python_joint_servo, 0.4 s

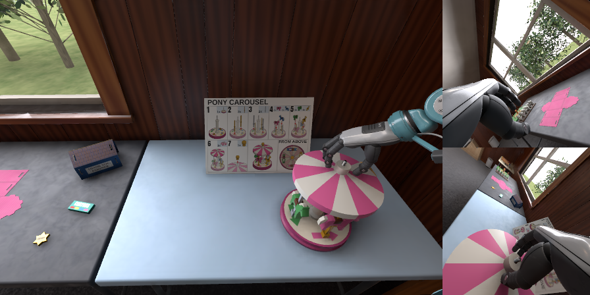R joints 93 106 -91 114 112 -54 -40, 352 -449 262, 1 1 -100, 77 64 2, 48, tips 15 15 125, 21 79 126, 4 78 126. L joints 32 105 -73 140 -28 -72 126, 388 484 256, 57 31 -76, -67 -36 -65, 38, tips 15 -20 125, 21 -74 126, 4 -74 126. Torso joints 335. Base. Head -22 41. Camera 137 -31 638, 70 -28 -66, -37 -93 0
right.servo_j([1.617, 1.858, -1.591, 1.993, 1.962, -0.950, -0.700])
right.gripper.move(0.048)
right.move_thumb(0.015, 0.015, 0.125)
right.move_index(0.021, 0.079, 0.126)
right.move_middle(0.004, 0.078, 0.126)
left.servo_j([0.566, 1.825, -1.273, 2.443, -0.482, -1.256, 2.206])
left.gripper.move(0.038)
left.move_thumb(0.015, -0.020, 0.125)
left.move_index(0.021, -0.074, 0.126)
left.move_middle(0.004, -0.074, 0.126)
torso.move(0.335)
base.move(0.000, 0.000, 0.000)
head.move(-0.382, 0.722)

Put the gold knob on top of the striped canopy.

right.servo_j([1.625, 1.860, -1.556, 1.998, 1.965, -0.985, -0.678])
right.gripper.move(0.049)
left.move_thumb(0.015, -0.021, 0.125)
left.move_middle(0.004, -0.074, 0.125)
